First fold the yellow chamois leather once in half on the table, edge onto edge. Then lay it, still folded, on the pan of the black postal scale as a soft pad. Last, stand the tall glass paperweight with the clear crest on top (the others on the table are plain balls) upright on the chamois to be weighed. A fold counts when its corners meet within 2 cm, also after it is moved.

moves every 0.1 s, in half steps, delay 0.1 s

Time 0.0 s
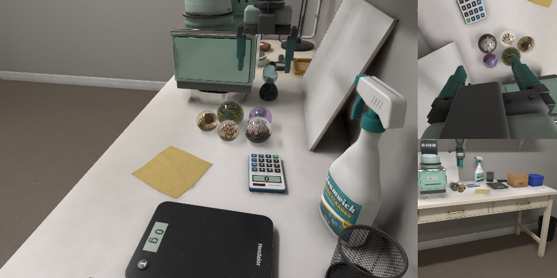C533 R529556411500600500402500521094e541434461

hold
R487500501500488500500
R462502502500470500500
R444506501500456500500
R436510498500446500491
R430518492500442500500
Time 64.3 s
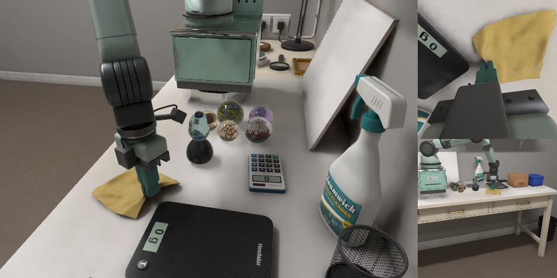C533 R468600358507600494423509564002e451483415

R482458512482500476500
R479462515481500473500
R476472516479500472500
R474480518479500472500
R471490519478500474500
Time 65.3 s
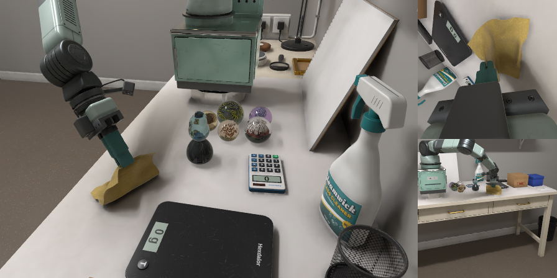C533 R455590367549577459441564549002e413499457

R482532512488500487500
R486538509490500487500
R488536508492500488500
R488532508491500490500
R491520505
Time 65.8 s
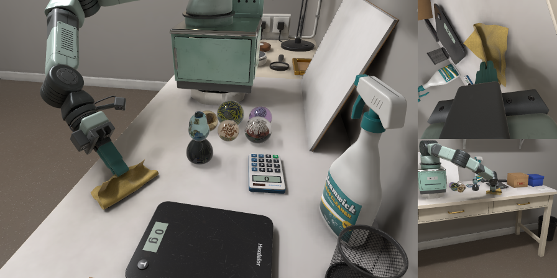C533 R450599370558566452449575542002e409520469

hold
hold
hold
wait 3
R497500503501508498500
R492500503501514498500
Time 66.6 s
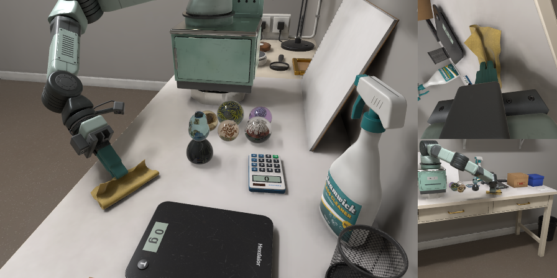C533 R450601371559565451450576541002e409524471

R490500503500514500500
R495500502500512500518
R497500503500508500500
hold
hold
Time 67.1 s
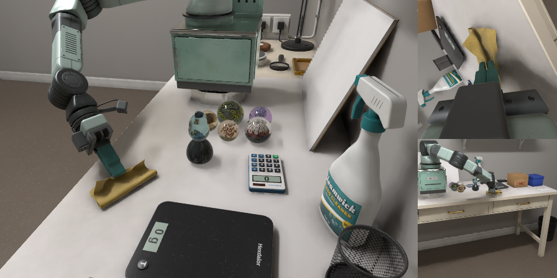C533 R448601371553565445455576547013e408522474

R497500501500500500504
R490484509
R485472516503500503505
R489476513512500513500
R496488505525498523505
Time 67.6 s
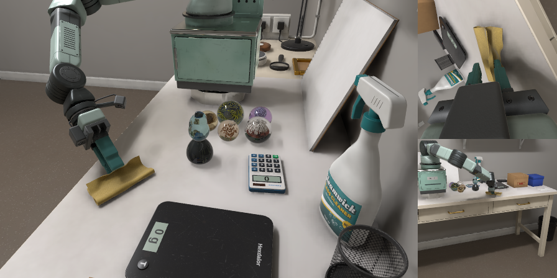C533 R446597373552565445455576547029e407518476

R500494500531498530500
R503494499534500535505e554372390
R503492497534500535500e573384387
R507492494534500533505e588400386
R507490492534500533500e598422394
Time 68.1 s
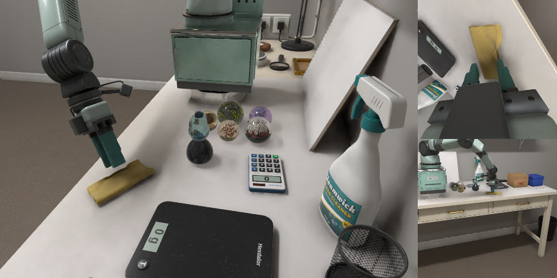C533 R446595374531589467438545564039e418486451

R507490494532500532500e594444410
R504490495528500528500e577466431
R503492497520500521500e555482453
R501496498511500511500
R501498498503498503503
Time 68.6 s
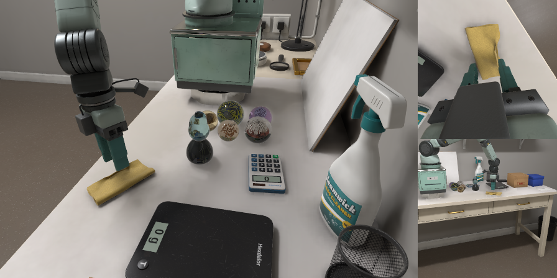C533 R448592372506600493431509572044e439472429

hold
R502502501500500500500
hold
hold
hold
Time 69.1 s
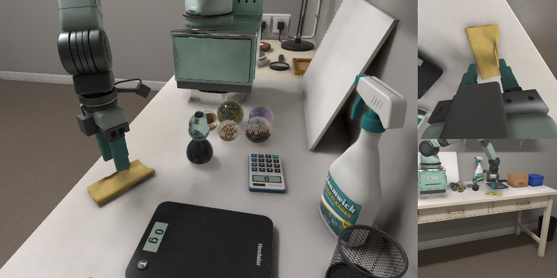C533 R448592372504600495430507571047e441472428

R490520509
R481540516500498500500
R484548513
R493544506
R497534501
R498524499
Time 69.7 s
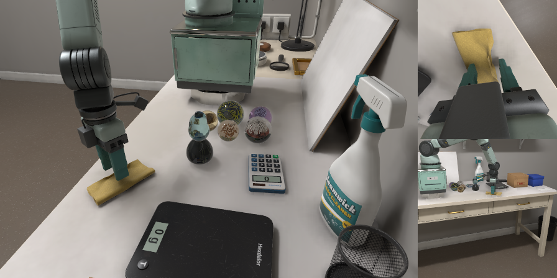C533 R445602374505600495430507571047e439478427

R500512500
hold
hold
R499504502501500498460
hold
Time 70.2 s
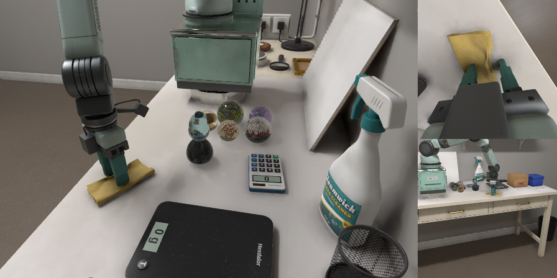C533 R445604374504600495430507571047e439480426

hold
R505502498
hold
hold
hold
R502506501500498500497
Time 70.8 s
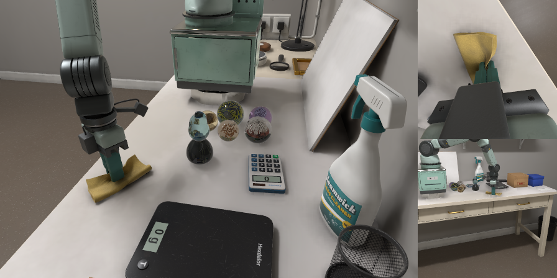C533 R445604374505600495430507571006e438480426

hold
R502504501500500500500
R500506504
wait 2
R499504502500500500509
R502494501
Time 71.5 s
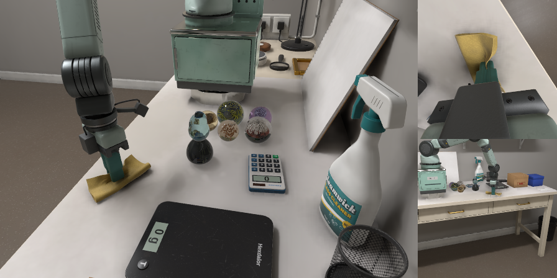C533 R445604374505600494429507570003e439480426

R505478498
R507464494
R507460494
R504472495
R501488498
